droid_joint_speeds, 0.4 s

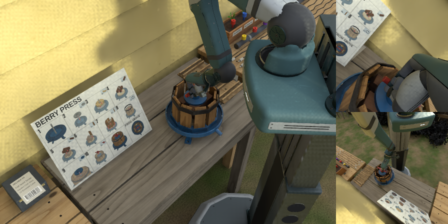R joints 47 74 137 -73 0, 287 -223 196, 5 -6 -100, 68 -73 8, 0, tips 21 44 80, 17 48 124, 6 44 74. Torso joints 986. Base. Camera 323 768 1153, 4 -68 -73, -100 -5 -1

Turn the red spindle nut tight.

[0.14, -0.14, -0.28, 0.41, -0.01, 1.00, 0.000, 0.000, 0.000, -0.001, 0.004, 0.000, 0.000, 0.000, 0.000, 0.000, 0.000, 0.000, 0.000]
